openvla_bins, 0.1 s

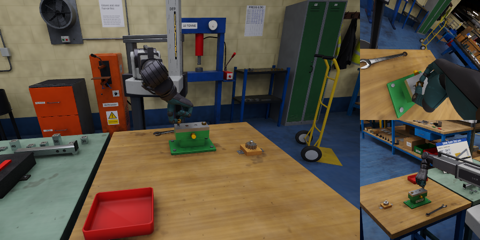R -3 11 764, 2 93 36, 75 -25 61, 0, tips 18 33 105, 19 60 104, 7 32 73, -8 29 66, -17 31 58. Base. Camera 394, -2 -93 -36

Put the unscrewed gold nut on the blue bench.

126 128 127 128 132 130 0 128 128 128 128 128 128 128 128 128 128 128 128 128 128 128 128 128 128
